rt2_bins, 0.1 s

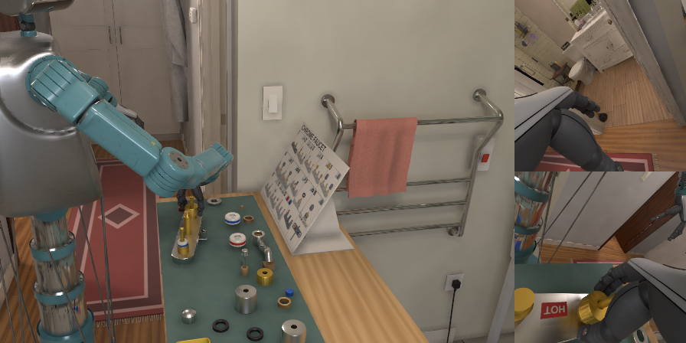R 397 -126 61, 0 0 -100, -27 96 0, 55, tips 15 12 125, 24 81 126, 6 81 125. L 371 335 162, 0 0 -100, -98 -20 0, 96, tips 15 12 123, 21 -106 124, 4 -106 125. Base. Camera -210 -1383 780, 52 76 -39, 83 -55 2

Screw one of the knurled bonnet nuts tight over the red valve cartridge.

0 128 128 128 129 128 148 110 128 128 128 128 128 128 128 128 128 128 128 128 128 128 128 0 128 128 128 128 128 128 128 128 128 128 128 128
